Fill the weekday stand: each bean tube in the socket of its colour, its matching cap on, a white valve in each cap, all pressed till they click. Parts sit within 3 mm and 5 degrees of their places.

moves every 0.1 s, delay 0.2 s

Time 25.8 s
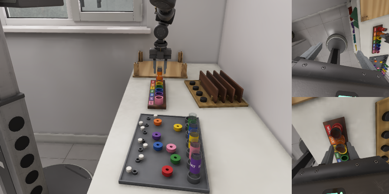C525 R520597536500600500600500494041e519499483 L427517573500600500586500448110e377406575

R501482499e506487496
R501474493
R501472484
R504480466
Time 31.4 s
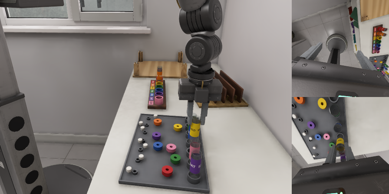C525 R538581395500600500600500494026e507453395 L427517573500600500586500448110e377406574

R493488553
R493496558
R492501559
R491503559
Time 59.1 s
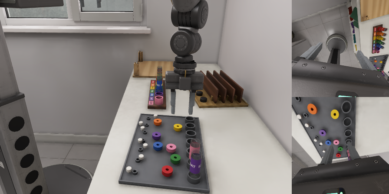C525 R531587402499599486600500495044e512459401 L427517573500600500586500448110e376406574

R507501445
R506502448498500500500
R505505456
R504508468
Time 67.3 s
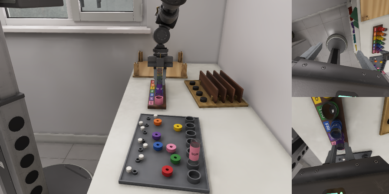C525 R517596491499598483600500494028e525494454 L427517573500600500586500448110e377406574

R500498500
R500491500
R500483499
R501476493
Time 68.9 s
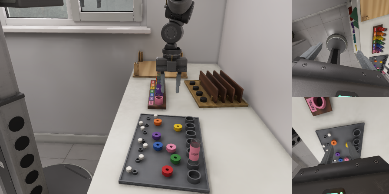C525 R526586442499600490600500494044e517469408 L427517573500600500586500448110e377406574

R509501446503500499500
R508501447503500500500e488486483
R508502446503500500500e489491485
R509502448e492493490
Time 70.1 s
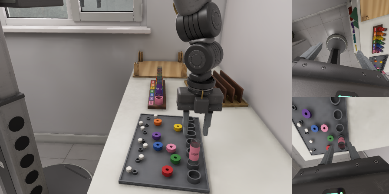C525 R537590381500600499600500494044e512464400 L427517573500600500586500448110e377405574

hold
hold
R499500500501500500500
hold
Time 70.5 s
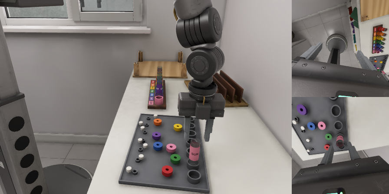C525 R537591380500600499600500494044e513465401 L427517573500600500586500448110e377405574

hold
R501505501
R500510501
R500513500
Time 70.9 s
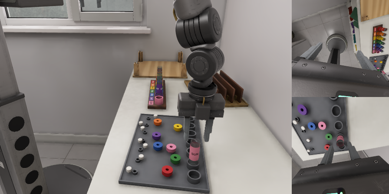C525 R537592380500600500600500494044e513466402 L427517573500600500586500448110e377405574

R500512499
R500509500
R499506500
hold
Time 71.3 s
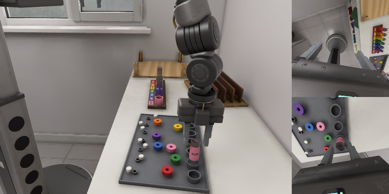C525 R537597381500600500600500494044e515472405 L427517573500600500586500448110e377405574

hold
hold
R500500501500500499460
R500500501500500500460
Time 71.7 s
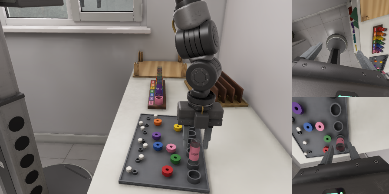C525 R537598380500600500600500494044e515473405 L427517573500600500586500448110e377405574

R500500500500500500460
R500500500500500500470
hold
hold
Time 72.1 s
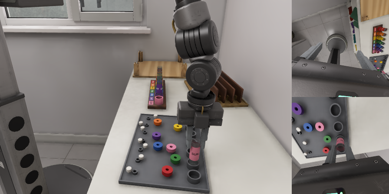C525 R537598381500600500600500494026e515473405 L427517573500600500586500448110e377405574

R500497500
R499492500
R499483502e497480493 Le499500500
R498474507
R496472520
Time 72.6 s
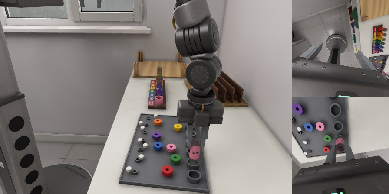C525 R537595381500600500600500494026e514469403 L427517573500600500585500448110e377406574

R493479538
R490490551
R490495555
R490497556
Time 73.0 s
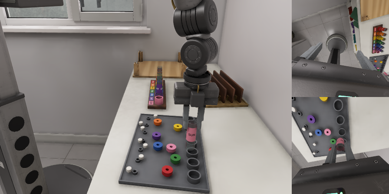C525 R534586394501600500600499494026e512457401 L427517573500600500586500448110e377406574

R489498555
R489498555
R489497556
R489497556
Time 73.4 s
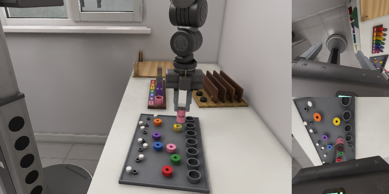C525 R529585417500600500600500494026e513457402 L427517573500600500586500448110e377406574

R489497557
R489498555
R490498555
R489498555
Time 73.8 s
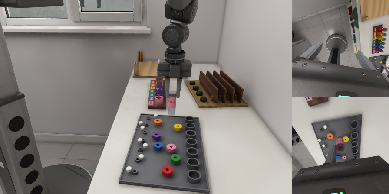C525 R525584441500600500600500494026e516464406 L427517573500600500586500448110e377406574

R489497555
R489497555
R490498555
R490500550
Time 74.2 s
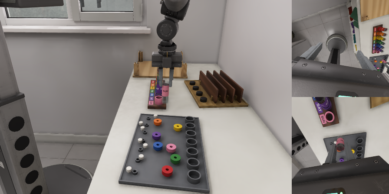C525 R520583463500600500600500494026e520475415 L427517573500600500586500448110e377406574

R492504538
R495507524
R498507511
R499505503
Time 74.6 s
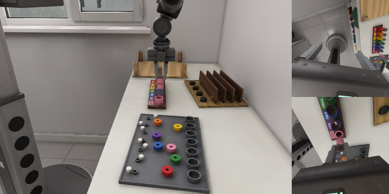C525 R517584480500600500600500494026e523485427 L427517573500600500586500448110e377406574

hold
hold
hold
R499503500e501499503
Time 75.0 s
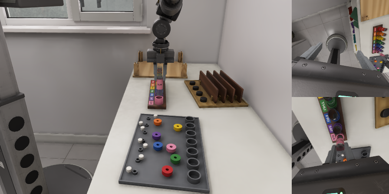C525 R517586481500600500600500494026e523486428 L427517573500600500585500448110e377406574

R499507499
R499510499
R499513499
R500515500
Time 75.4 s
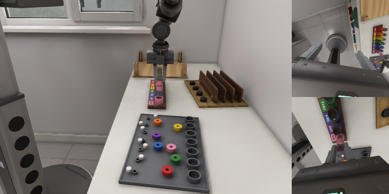C525 R517588481500600500600500494026e523487429 L427517573500600500586500448110e377406574

R500516500
R500517500
R500517499
R500515499
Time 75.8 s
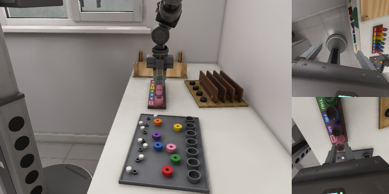C525 R516593481500600500600500494026e523490430 L427517573500600500586500448110e377406574

R500513499
R500513499
R500516499
R500517499
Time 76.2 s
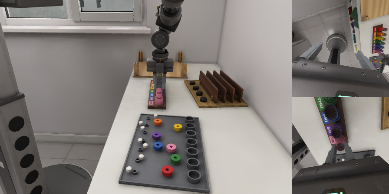C525 R516596481500600500600500494026e523491431 L426517573500600500585500448110e377406574

hold
hold
hold
R500507499
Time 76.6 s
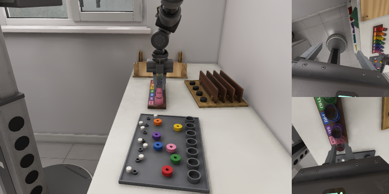C525 R516596481501600501600500494026e523491431 L426517573500600500585500448110e377406574

R500501499499500500515
R500500499
hold
hold
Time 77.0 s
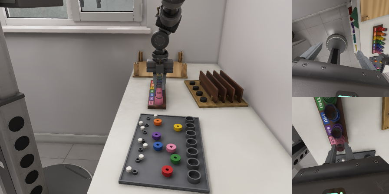C525 R517596481500600500600500494028e523491431 L427517573500600500586500448110e377406574

R498498500
R499491500
R500484500
R501477496
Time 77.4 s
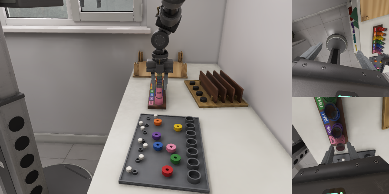C525 R516595481501600500600499494041e523491431 L427517573500600500586500448110e377406574

R500474488500500500505
R499482472
R499494457
R499504448
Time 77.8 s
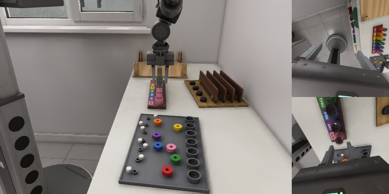C525 R517586475501600500600499494046e522483424 L427517573500600500586500448110e377406574

R500508446
R500511445
R500511447
R500511447
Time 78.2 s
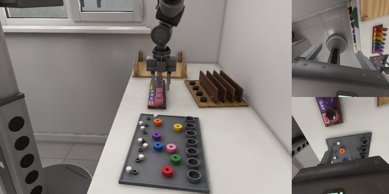C525 R517589453501600500600499494046e519473412 L427517573500600500585500448110e377406574

R500511446
R500511446500501500500
R500511446
R499511447
